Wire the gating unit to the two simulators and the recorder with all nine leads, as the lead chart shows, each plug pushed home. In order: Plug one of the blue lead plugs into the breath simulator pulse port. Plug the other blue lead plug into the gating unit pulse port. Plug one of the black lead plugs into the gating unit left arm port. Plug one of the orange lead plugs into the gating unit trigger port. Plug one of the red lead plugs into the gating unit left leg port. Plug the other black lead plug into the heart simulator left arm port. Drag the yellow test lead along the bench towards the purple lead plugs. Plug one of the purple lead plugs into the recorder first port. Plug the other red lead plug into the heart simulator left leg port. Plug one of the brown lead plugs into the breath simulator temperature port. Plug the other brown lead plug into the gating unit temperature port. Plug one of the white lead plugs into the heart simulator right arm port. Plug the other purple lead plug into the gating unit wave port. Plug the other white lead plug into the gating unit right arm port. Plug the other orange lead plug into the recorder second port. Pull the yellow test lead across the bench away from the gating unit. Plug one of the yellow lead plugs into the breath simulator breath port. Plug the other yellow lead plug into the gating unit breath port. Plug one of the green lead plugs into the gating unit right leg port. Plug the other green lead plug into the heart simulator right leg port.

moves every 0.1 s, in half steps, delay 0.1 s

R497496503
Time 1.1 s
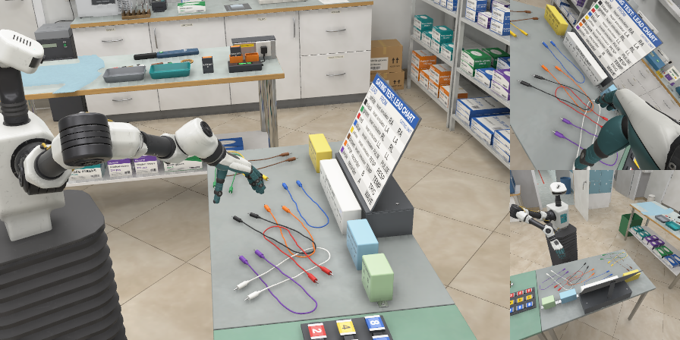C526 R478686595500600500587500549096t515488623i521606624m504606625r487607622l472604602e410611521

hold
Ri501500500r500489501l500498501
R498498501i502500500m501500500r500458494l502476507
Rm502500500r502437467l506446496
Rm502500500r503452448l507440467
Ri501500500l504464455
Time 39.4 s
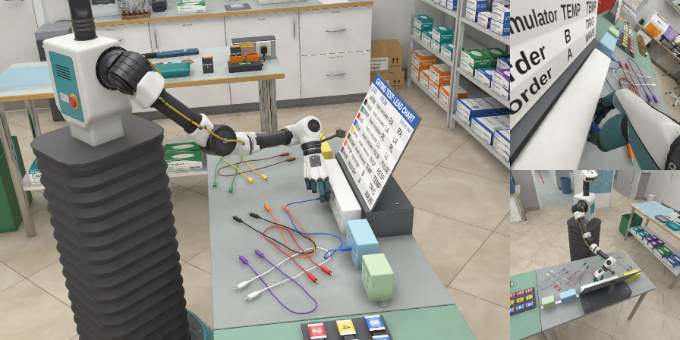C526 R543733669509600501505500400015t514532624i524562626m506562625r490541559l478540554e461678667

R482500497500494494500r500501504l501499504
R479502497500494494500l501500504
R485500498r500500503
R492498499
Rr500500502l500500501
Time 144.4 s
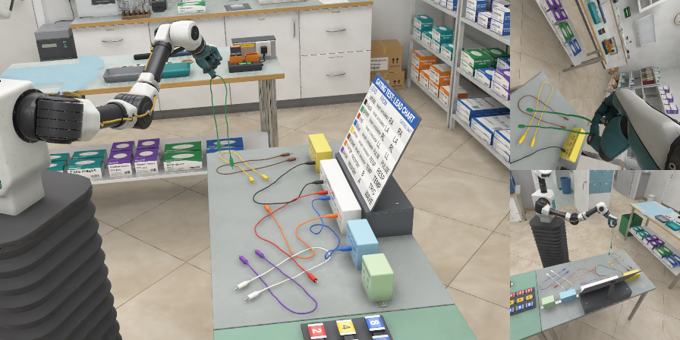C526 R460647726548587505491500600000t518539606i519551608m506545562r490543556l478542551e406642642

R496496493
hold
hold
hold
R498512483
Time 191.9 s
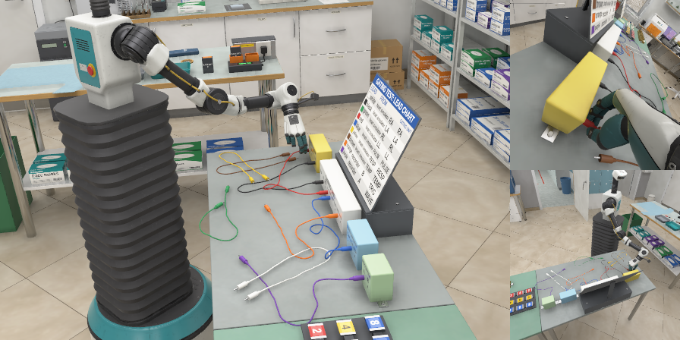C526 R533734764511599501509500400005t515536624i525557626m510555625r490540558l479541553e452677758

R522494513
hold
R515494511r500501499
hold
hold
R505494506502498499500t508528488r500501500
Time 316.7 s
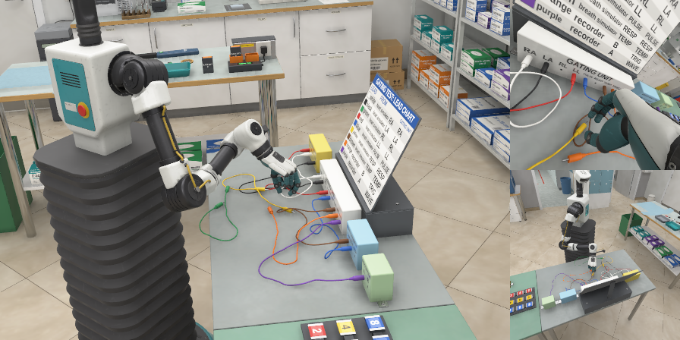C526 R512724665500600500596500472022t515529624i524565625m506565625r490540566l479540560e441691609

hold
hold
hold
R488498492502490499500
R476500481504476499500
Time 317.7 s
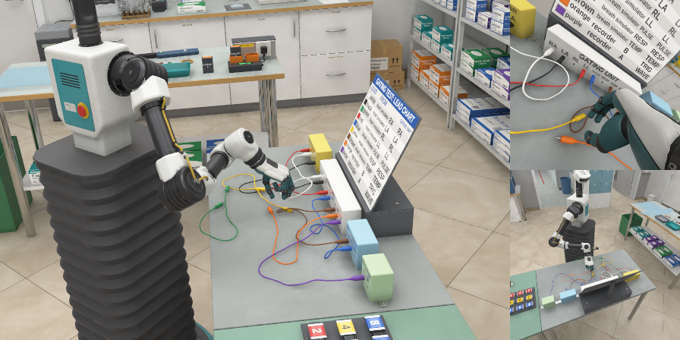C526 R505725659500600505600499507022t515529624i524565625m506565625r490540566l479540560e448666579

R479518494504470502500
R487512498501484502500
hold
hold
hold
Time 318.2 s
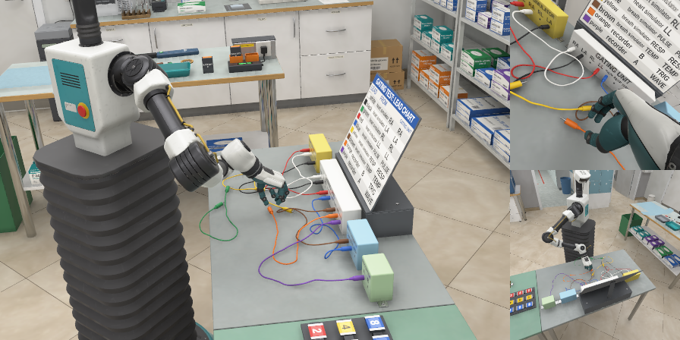C526 R501728657498600508597500525022t515529624i524565625m506565625r490540566l479540560e455654574

R496504520
R490508538
R485516550
R485526550
R489536539
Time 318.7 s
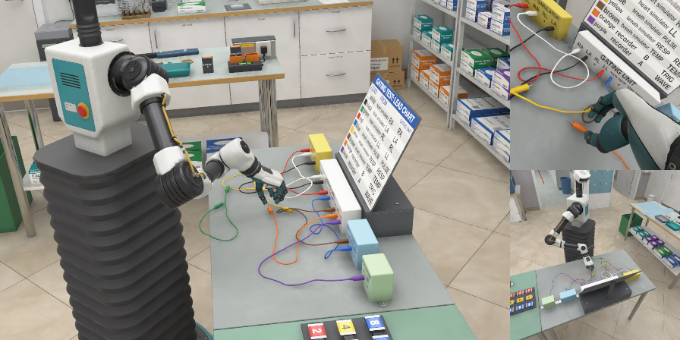C526 R499731664498600508597500525022t515529624i524565625m506565625r490540566l479540560e436678585

R493538522
R497534508
R500528503
R500516503
R500506503
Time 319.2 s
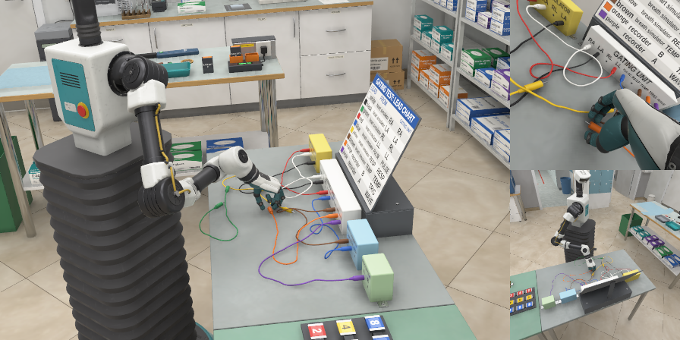C526 R498739667498600508597500525021t515529624i524565625m506565625r490540566l479540560e428685593

hold
hold
R496500501
R492500499m500501501
R490500498
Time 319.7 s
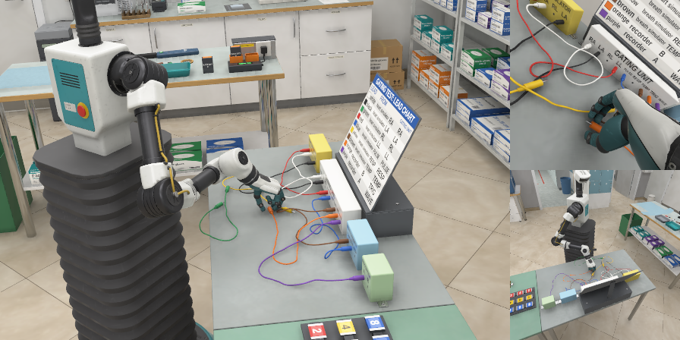C526 R498739667499600508597499525021t515529624i524565625m506565625r490540566l479540560e427685592

R492500497
R496500493
R501500489
R502500487
R504500489
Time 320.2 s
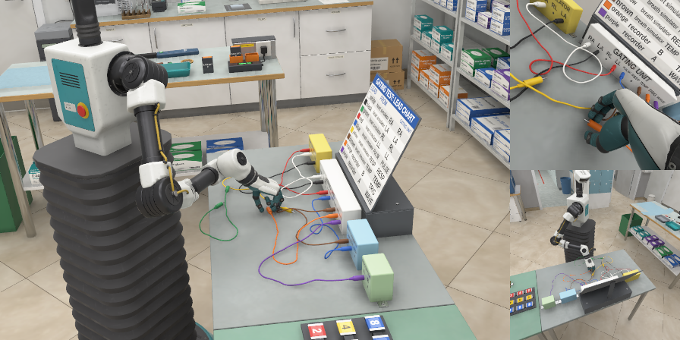C526 R497739665498600508597500525021t515529624i524565625m506565625r490540566l479540560e428683589

R502500493
hold
hold
hold
Rt500505500i500495500m500495500
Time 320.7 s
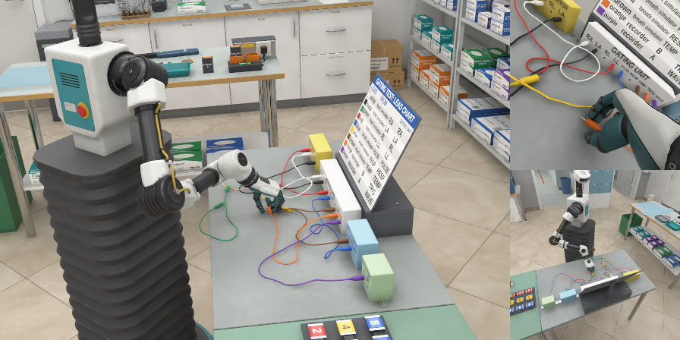C526 R498739664498600508597500525021t515529624i524565625m506564625r490540566l479540560e429682588

hold
Rt500505500i499495500m500495500
Rt500505500i499495500m500495500
Rt500505500i500495500
Rt500502500i500499500m499500500
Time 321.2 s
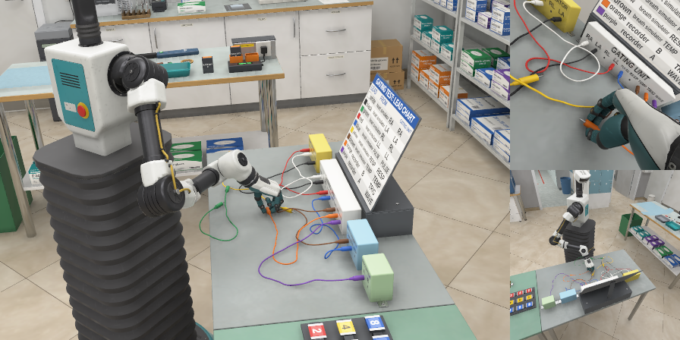C526 R498739664498600508597500525010t515534625i524559626m506558625r490540566l479540560e429682588

R498502501t501510496i499496498m500497498r500500499l500500499
Rt502519492i498492496m500493496r500500497l500500497
Rt502523490i498489495m500490495
Ri498489496r500500497l501500497
Rt502521492r500500497
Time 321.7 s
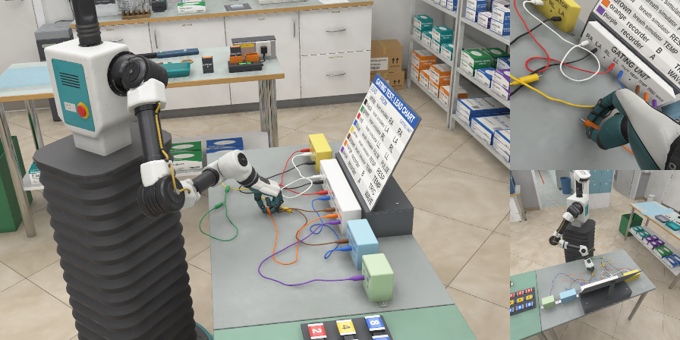C526 R498739664498600508597500525007t515536624i524558625m507558624r490540563l479540556e429682588

Rr500500497l500500498
Rr500500497l500500498
hold
Rr500501497l500501498
hold
R500492503
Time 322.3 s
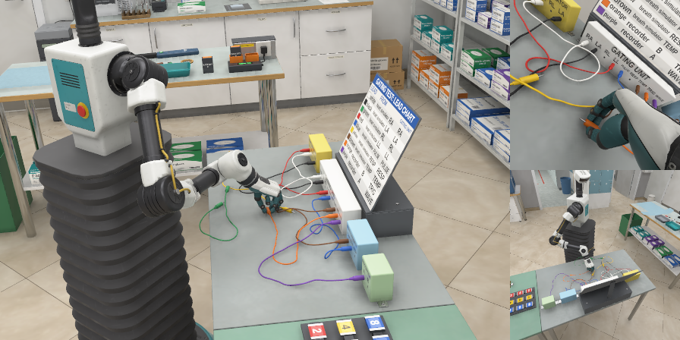C526 R498739664498600508597500525007t515536624i523558625m507558624r490541558l479540553e429682588

R498478501r499501499l500501498
R499456498500502500500
R498438491500506500500
R495430476494518500500r500501499
R489430457489538499500
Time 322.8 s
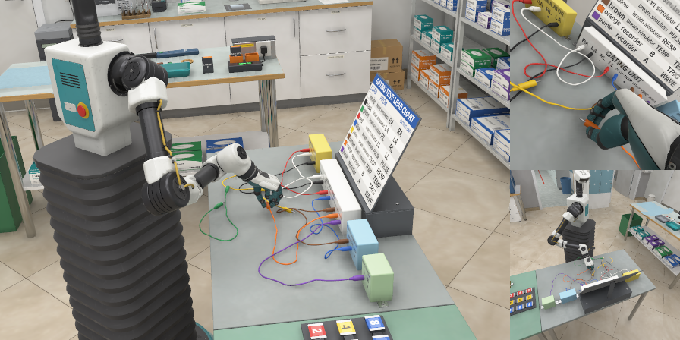C526 R497731662498600508598500522007t515536624i523558625m507558624r490542557l478542551e438673581

R487444445487544498500
R485466444489536499500
R490486458493520501500
R496496480
hold
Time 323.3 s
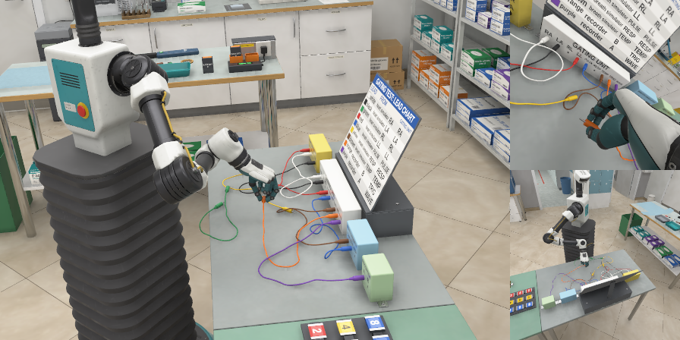C526 R495721650500600500600500496007t515536624i523558625m507558624r490542556l478542551e448659574

hold
hold
hold
hold
R498500507
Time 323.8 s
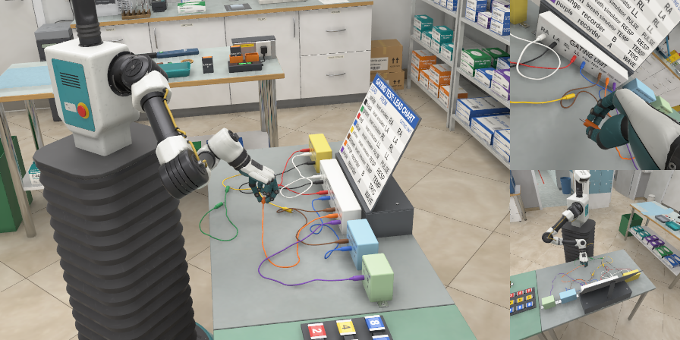C526 R495721649500600500600500495007t515536624i523558625m507558624r490542556l478542551e448659574

hold
hold
hold
B500500499
B497497490
B492492473
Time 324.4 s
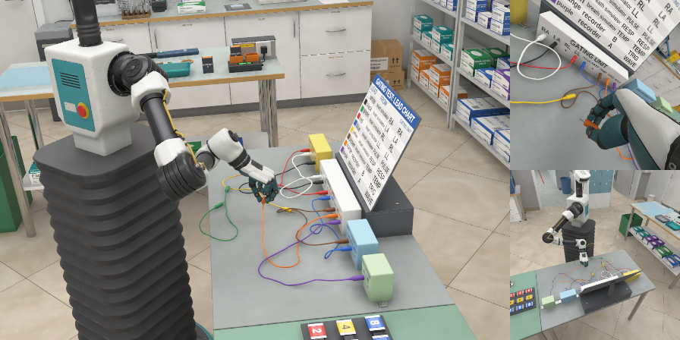C526 R495721649500600500600500495007t515536624i523558625m507558624r490542556l478542551e445661573

B486487456
B483484446
B481482441
B482482442
B485486453
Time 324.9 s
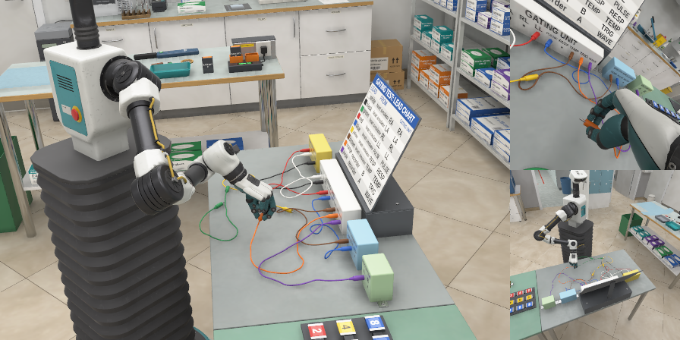C526 R491722617500600500597501477007t515536624i523558625m507558624r490542556l478542551e428661550

B490491467
B496496486
hold
hold
hold
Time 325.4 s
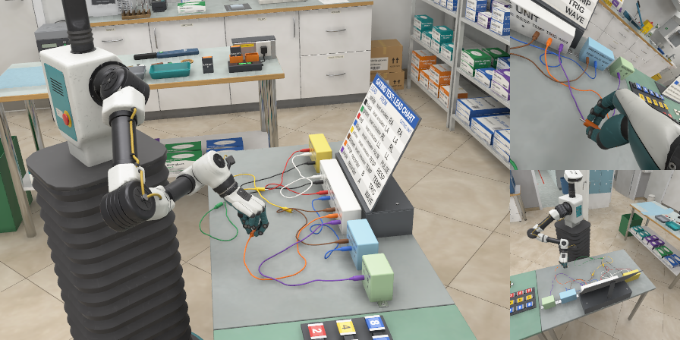C526 R487721604500600500595500469007t515536624i523558625m507558624r490542556l478542551e420662544

hold
hold
hold
hold
hold
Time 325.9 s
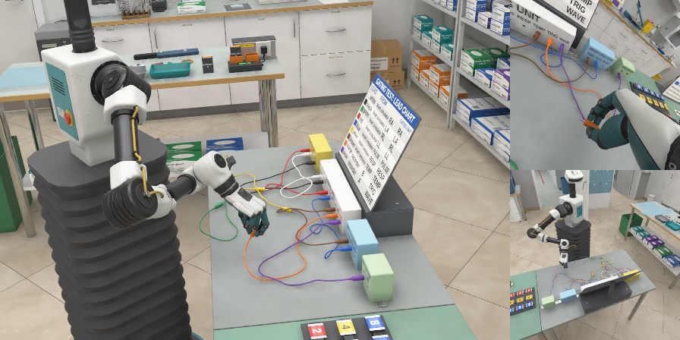C526 R487721604500600500595500469007t515536624i523558625m507558624r490542556l478542551e421661544

R528498499500502500500
R556500491500506500500
R586500483500522500500
R601502476502540499500
R602502456503554497500
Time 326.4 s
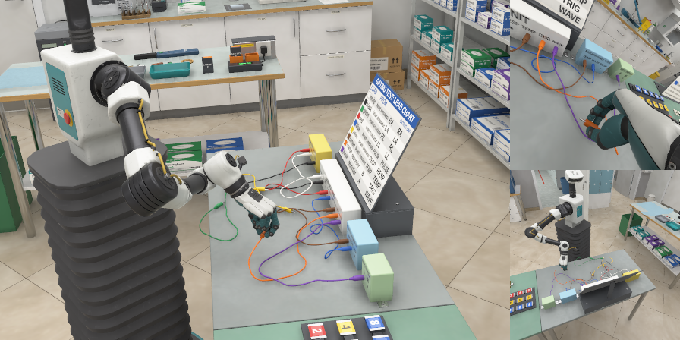C526 R500722601500600501592500460007t515536624i523558625m507558624r490542556l478542551e437655544

R598502430503562497500
R595502414502566496500
R594504410502564496500
R590502406502560496500
R588498400500554497500
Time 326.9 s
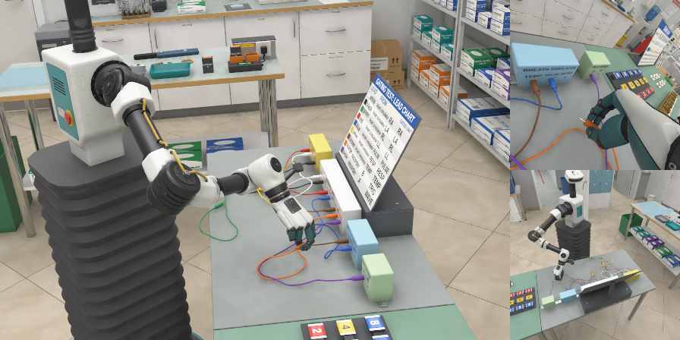C526 R525723582503600503559501419007t515536624i523558625m507558624r490542556l478542551e448657551

R579482399499554496500
R569472403499556496500
R556496409499552496500
R543536418500542497500
R526564448499524498500
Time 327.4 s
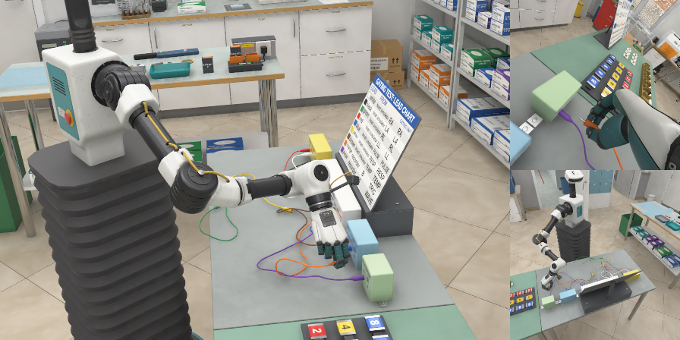C526 R543722557507600502516501401007t515536624i523558625m507558624r490542556l478542551e458664563

R517562477
R507542499
hold
hold
hold
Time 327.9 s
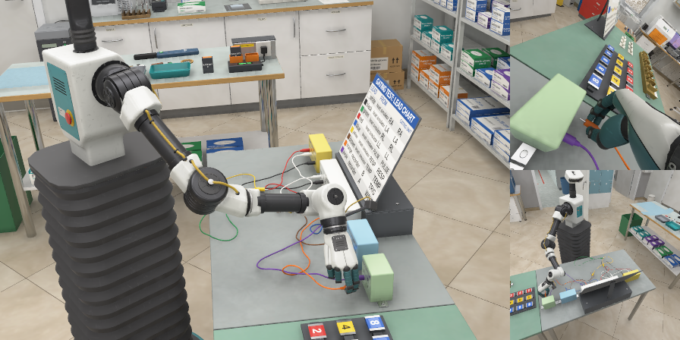C526 R547732552507600501509500400007t515536624i523558625m507558624r490542556l478542551e460671573

hold
hold
hold
R497496500
hold
hold
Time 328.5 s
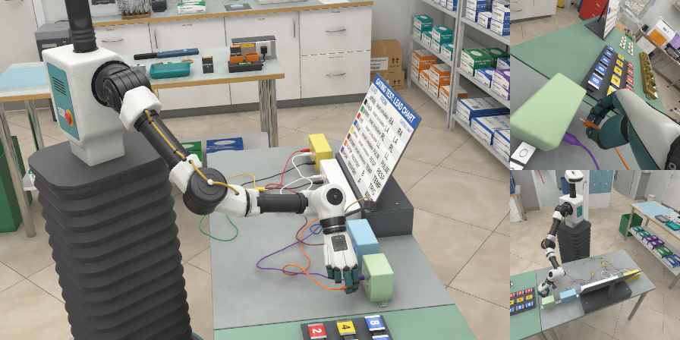C526 R547733552508600500509500400007t515536624i523558625m507558624r490542556l478542551e460671573

hold
hold
R504496502500496500500
R508496503500494500500
R511498504
R510498502
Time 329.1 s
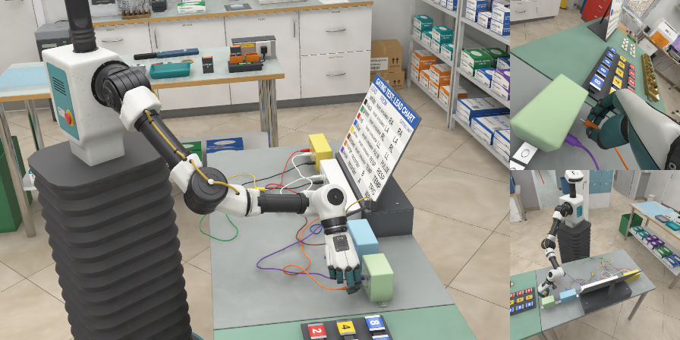C526 R549733552507600501512500401007t515536624i523558625m507558624r490542556l478542551e461671574

R510496502
R510494502
R510494502
R508496503
R510496505
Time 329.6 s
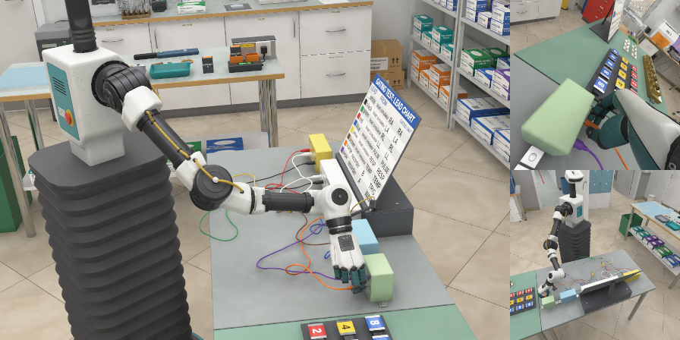C526 R552733552507600501512500401007t515536624i523558625m507558624r490542556l478542551e464671578

R508496506
R510494505
R510494505
R510494505
R510494505
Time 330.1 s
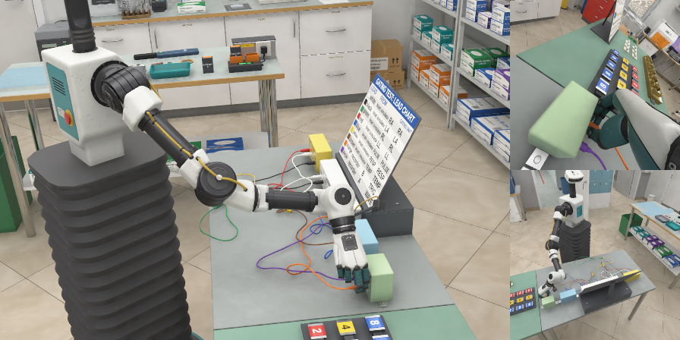C526 R554733552507600501512500401007t515537624i523558625m507558624r490542556l478542551e466671582

R505496506
hold
hold
hold
R501496504t502510497i499494498m499495498
R497496503500500500500t501500500i500499500m500499500
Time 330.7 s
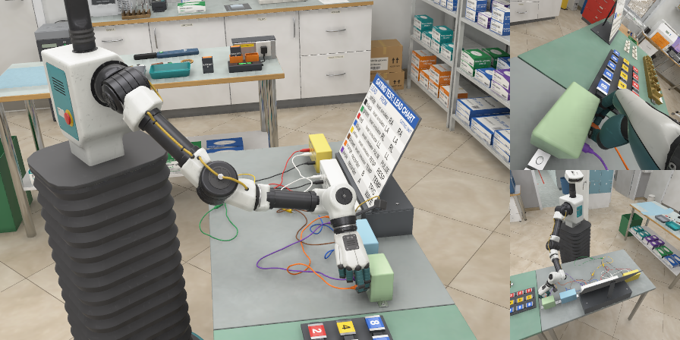C526 R554733552507600500512500401007t514536624i523558625m507558624r490542556l478542551e467671583

R490498501500502497500t500498500i500502500m500502500
R483500499500504494500t500498500i500503500m500503500
R480500499501504492500
R483498499
R489496499
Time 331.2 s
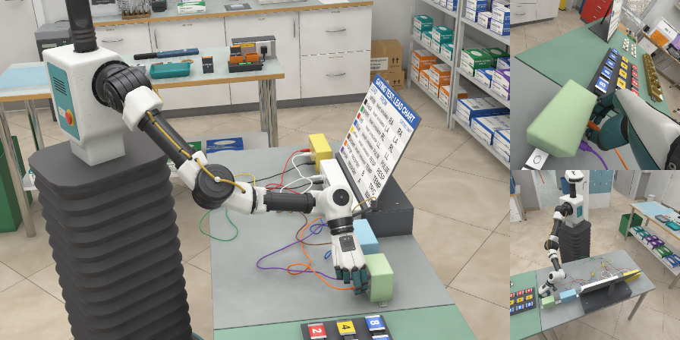C526 R552734552511599501509500400013t515533624i523562625m507561625r490542556l478542551e462672577

R493498501502500499500
R496498501
hold
hold
hold
hold
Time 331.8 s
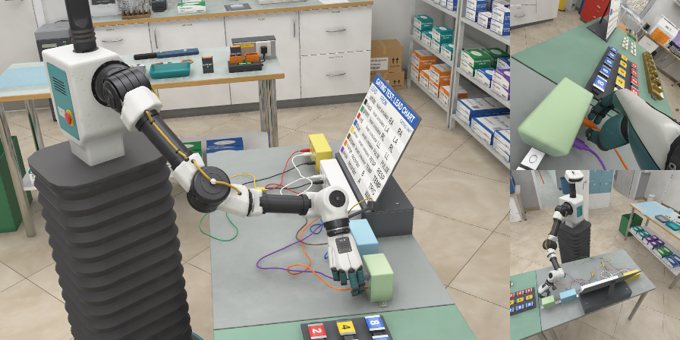C526 R551734552512599501509500400013t515533624i523562625m507561625r490542556l478542551e462672576

R498494501
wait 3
Rt500505500i500495500m500496501r500498510l501497509
hold
Rt500503500i500494500m500495500l500499507
R497496500t500499500i500499500m500494500
Rt500503499i500497499m500498499
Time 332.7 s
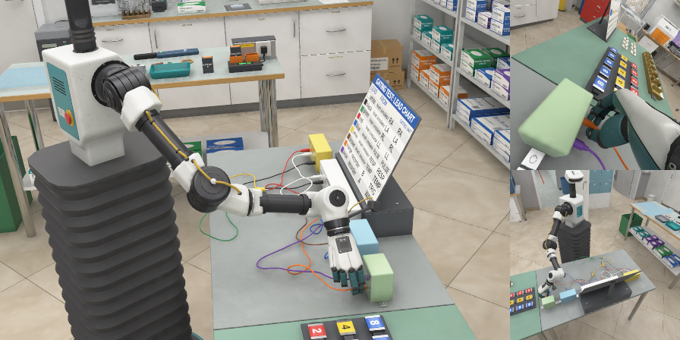C526 R551734552512599501509500400009t515534625i524559626m507557626r490540566l479539560e462672576

Rt502516495i499492497m499495497r500500499l500500499
R497496503t503528489i498487495m499491494r500500497l501500497
Rt504533484i497484493m499487492
Rt504532485i496483493m499486492r500500497l501501497
Rr500500497
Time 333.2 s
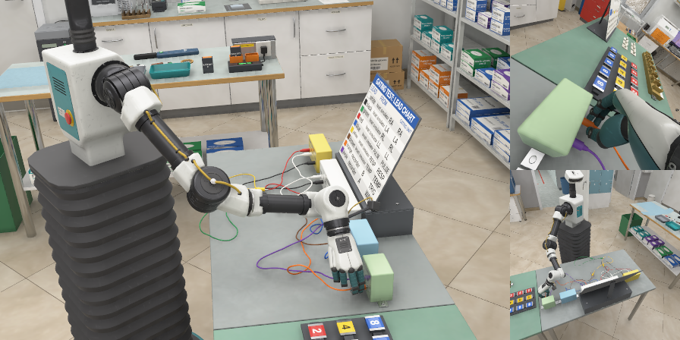C526 R551734552512599501509500400005t515537624i525558626m508556625r490540563l479539557e462672576

R500496503l500500498
R504496505r500500497l500500498
R508494506
R514494509m496486493r500501497l500501498
R518494511
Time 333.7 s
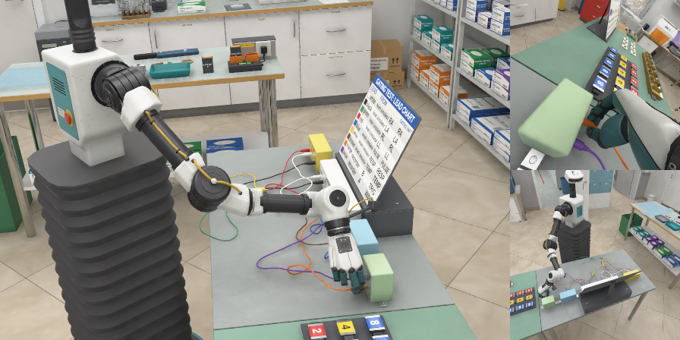C526 R551733552511599501509500400005t514537624i523558626m509556625r490540559l479540554e463672578

R522494513
R522494513r500501498l500501498
R522494513
hold
R515494511
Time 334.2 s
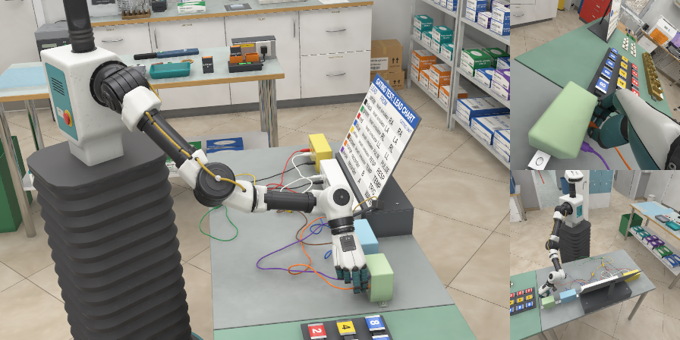C526 R553733552510599501508500400005t512537624i522559626m504556625r490542556l478541551e466672582

hold
hold
R505494506500500497500t507530486r499501500
R497494503500500500500t506522491i499487495m501489495r500500501l500499501
R496494501t504507497i500497498m502498498r500499505l501498506
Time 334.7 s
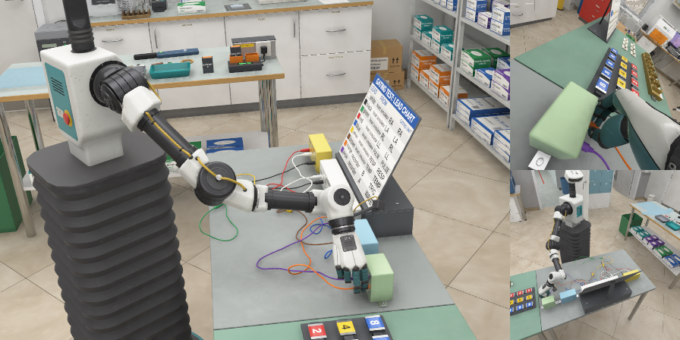C526 R553733552510599500508500400005t512537624i522558626m504556625r490542556l478541551e466672582

R496490501t503496500i501503499m501505500r500497506l501498505
R484468500t502494500i501504499m501506500r500499507l500499503
R467438499t502494501i501503500m501506501l500500502
R456410498500500497500t500497500m501502500r500501503
R463400503i500500501r500500502l500500502
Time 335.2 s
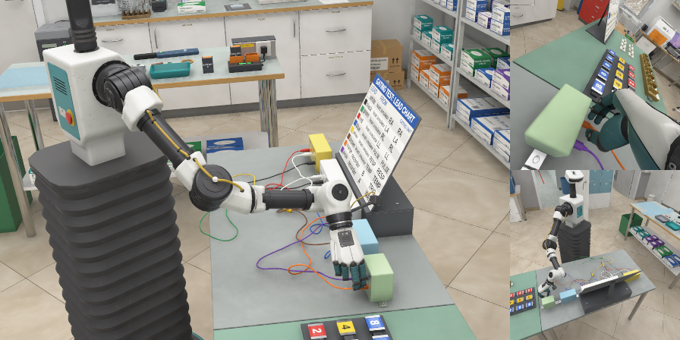C526 R550726552511599500508499400017t515531624i524563625m507563626r490540565l478539557e460666567

R498430507502498499500i500499500m500499500
R533474511l500500502
R535498509l501500501
R516500510l501500501
hold
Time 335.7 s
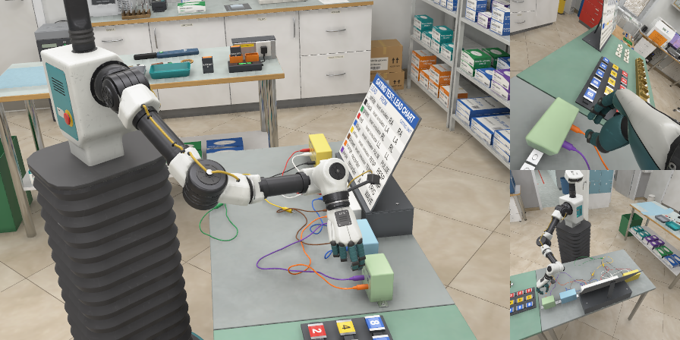C526 R552716553512599501509500400016t515531624i524562625m507562625r490540566l479539559e462663567

hold
hold
R497496500
hold
Rt500496502i500507502m499497497
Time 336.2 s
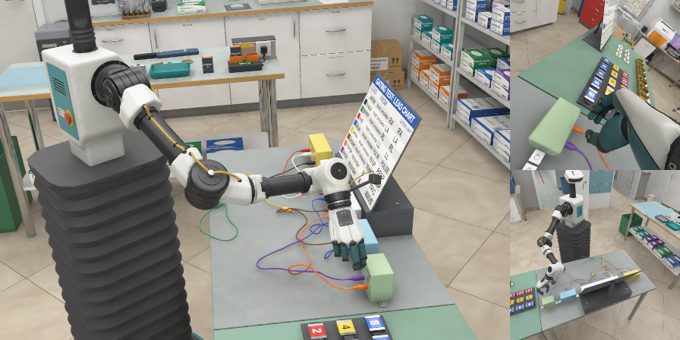C526 R552716553512599501509500400016t515531624i524562625m507562625r490540566l479539560e462663567

Rt500483503i498521503m498486485
Rt500469501i497533500m499480467
Rt500465498i494533497m501489461
Rt500474496i494522495m501496471
Ri495510497m501499486
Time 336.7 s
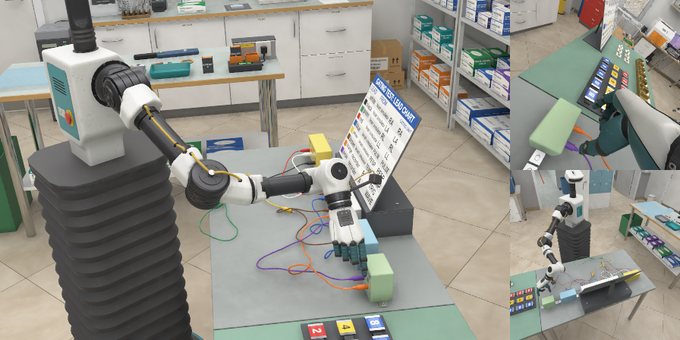C526 R552716553512599501509500400061t515496625i519600626m506543585r490540566l479539560e462663567

Rm500499494
Rm500501496
hold
hold
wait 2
R495470510t500511502i499490502
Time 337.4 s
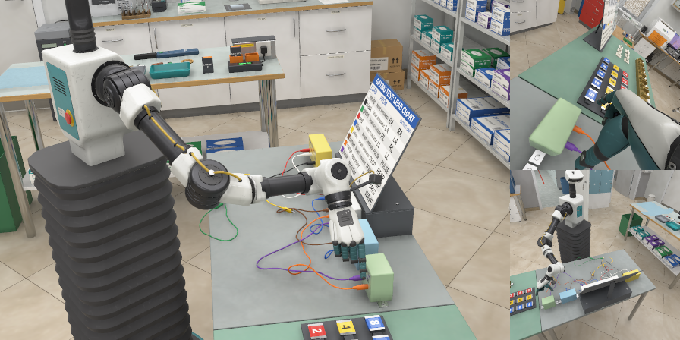C526 R552716553512599501509500400072t515488623i516606624m506544575r490540566l479539560e462663567

R490450522500496500500t500516500i499482499
R475458556498480501500t500515498i500484497
R459494586498464504500t500511492i500487488
R455526595500450506500t501512484i501489484
R464544584500440506500t501510486i501490488
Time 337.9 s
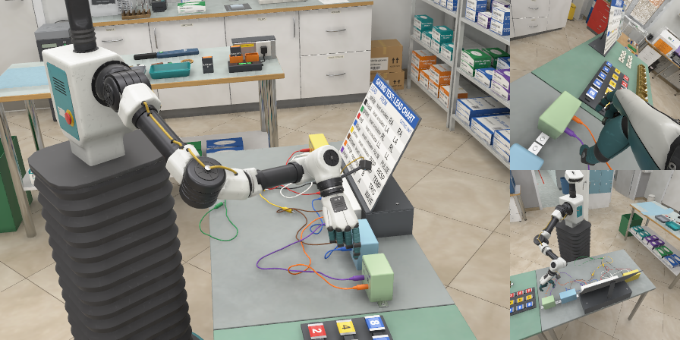C526 R546711565511599502525499403039t515508619i515582616m506544574r490540566l479539560e458659559

R473544569500436506500t501511491i502491495
R479532561500436506500t501511497i501491499
R480518557498438504500t501511499i501493500
R479512558497436503500t501509499i501495500
R480508560497436503500t500502500i500499500
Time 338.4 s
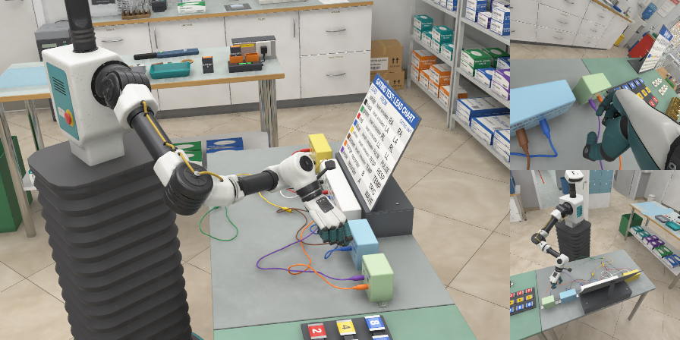C526 R540720582504600504571500430015t517526607i517568608m506544574r490540566l479539560e451658553

R480506562497436503500t500498499i501494498m500500499r500500499l500500499
R477506565497438503500t500498500i500497500m500500499r499500500l500499500
R477506568496438501500t500502500m500499500r499500500l500500501
R480508568496438501500t500502500i500498500m500500501r500501500l500500501
R484508564496442501500t501509497i502491496m500500498r500500497l500501498
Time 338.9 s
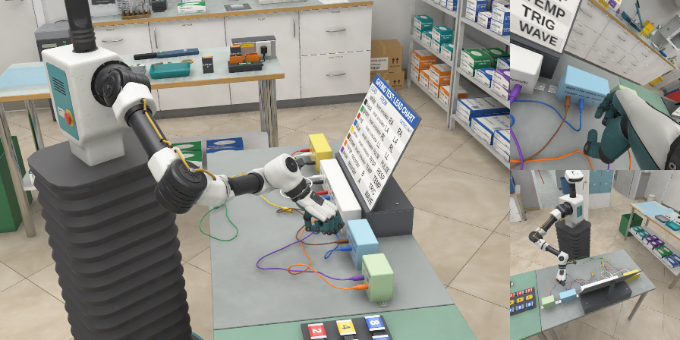C526 R534722597501600501598500478011t517528606i518564608m506543574r489540566l479539560e448657551

R485506558497462500500t500502499i500498499m500501500r501500500l500500499
R487502552500482500500t500499501i499504501m500500501r500500501
R491500535500494500500l501500501
hold
hold
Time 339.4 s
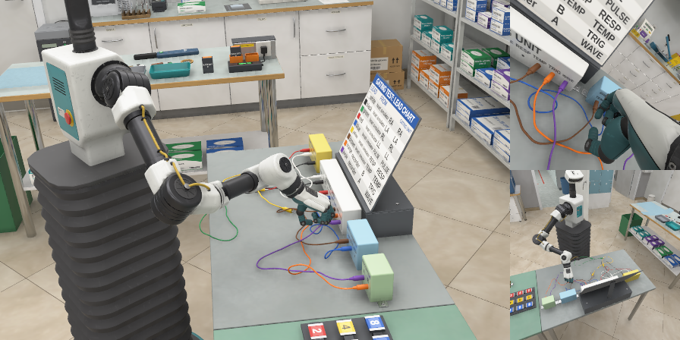C526 R531723609500600500600500502009t517530606i518564607m506543574r490540566l479539559e444667556

hold
hold
R500498503
B499502505
B495508518
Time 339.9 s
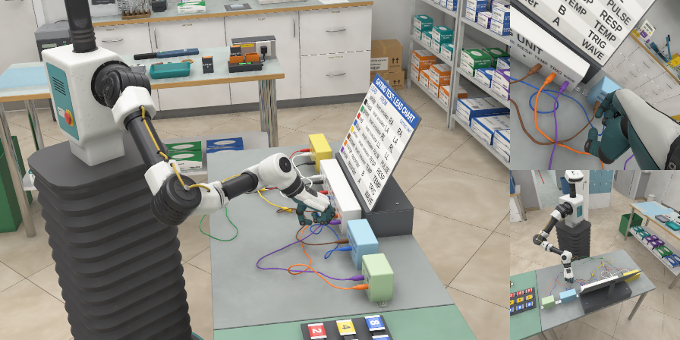C526 R532723609500600500600500502009t517530606i518564607m506543574r490541566l479539559e445667557

B489516535
B484522550
B482525558
B482526559
B483523553
